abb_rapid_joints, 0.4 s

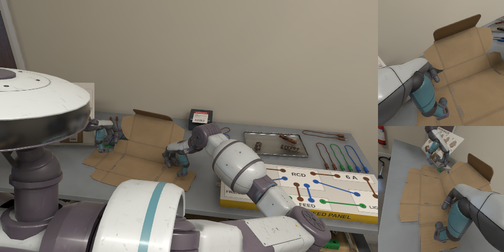R joints 69 45 -50 102 72 -63 -4, 711 -127 908, -8 10 -99, 65 76 2, 25, tips 23 26 140, 24 89 140, 9 54 90. L joints 93 51 -80 97 64 -47 44, 801 171 932, -5 -26 -97, -98 21 -1, 33, tips 23 -21 139, 23 -95 140, 8 -54 93. Torso joints 481. Base. Camera -223 -279 1711, 85 9 -53, 12 -99 3
T_ROB_R: MoveAbsJ [68.8,45.0,-50.0,102.3,72.4,-63.3,-4.5], vmax, fine, tool0;
T_ROB_R: g_MoveTo 24.6;
T_ROB_R: Set_thumb [23.3,26.3,140.4];
T_ROB_R: Set_index [24.2,88.8,139.8];
T_ROB_R: Set_middle [8.6,53.8,90.1];
T_ROB_L: MoveAbsJ [93.0,51.0,-80.4,97.2,64.2,-47.4,44.1], vmax, fine, tool0;
T_ROB_L: g_MoveTo 33.1;
T_ROB_L: Set_thumb [23.2,-21.2,138.9];
T_ROB_L: Set_index [23.4,-95.0,140.2];
T_ROB_L: Set_middle [8.3,-54.4,93.2];
Set_torso [481.5];
Set_base [0.0,0.0,0.0];

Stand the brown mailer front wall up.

T_ROB_R: MoveAbsJ [60.6,49.3,-44.0,106.4,66.2,-56.6,21.8], vmax, fine, tool0;
T_ROB_R: g_MoveTo 33.8;
T_ROB_R: Set_thumb [23.3,20.5,139.0];
T_ROB_R: Set_index [23.4,95.6,140.1];
T_ROB_R: Set_middle [8.6,54.4,93.4];
T_ROB_L: MoveAbsJ [91.4,50.9,-78.1,89.3,76.8,-42.8,32.6], vmax, fine, tool0;
T_ROB_L: g_MoveTo 32.7;
T_ROB_L: Set_thumb [23.1,-21.1,138.9];
T_ROB_L: Set_index [23.1,-94.9,140.2];
